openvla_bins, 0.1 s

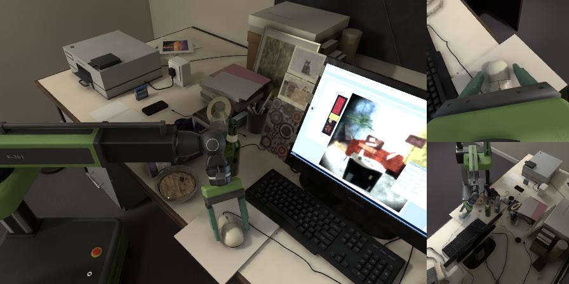R 53 254 815, 21 97 9, -94 23 -24, 79. Camera 766, -1 -75 -66

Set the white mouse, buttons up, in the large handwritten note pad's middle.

128 128 128 128 128 128 184
